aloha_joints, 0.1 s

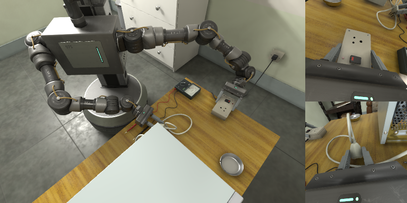R joints 71 -23 -108 76 0 -41 -93, 431 389 41, 44 83 -34, 88 -47 0, 34. L joints 80 102 -114 58 -24 71 -137, 300 755 36, 66 -51 -55, -61 -79 0, 84. Torso joints 285. Camera 821 406 801, -58 -6 -81, -3 100 -6
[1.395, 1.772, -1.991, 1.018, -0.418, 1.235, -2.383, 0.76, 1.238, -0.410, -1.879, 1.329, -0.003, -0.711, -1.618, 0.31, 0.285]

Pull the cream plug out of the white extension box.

[1.397, 1.775, -1.990, 1.020, -0.418, 1.235, -2.383, 0.67, 1.232, -0.411, -1.889, 1.323, 0.009, -0.707, -1.621, 0.01, 0.285]
